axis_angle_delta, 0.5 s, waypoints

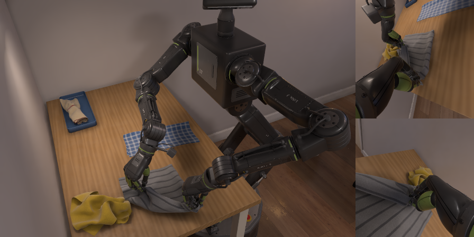R 480 210 828, 0 0 -100, 93 37 0, 0, tips 15 36 124, 23 49 125, 3 49 126, -13 47 121, -28 49 109. L 326 361 845, -5 6 -100, -64 76 8, 0, tips 14 -36 125, 21 -49 125, 4 -49 127, -13 -47 122, -27 -49 110. Base. Camera 622 916 1672, -31 -73 -60, -91 42 -4

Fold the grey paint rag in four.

right position: -0.6 -1.0 2.2; rotation: -0.53 -0.69 -0.50 0.1; gripper: 0.0; thumb: 0.2 1.8 -0.7; index: -0.3 -1.1 -0.4; middle: 0.1 -0.6 -0.3; ring: 0.0 0.0 0.0; little: 0.0 0.0 0.0
left position: 0.0 0.0 0.0; rotation: -0.86 -0.08 -0.50 0.7; gripper: 0.0; thumb: 0.2 -1.3 -0.3; index: 0.0 0.6 -0.2; middle: 0.0 0.5 -0.2; ring: 0.0 0.0 0.0; little: 0.0 0.0 0.0
base: 0.0 0.0 0.0
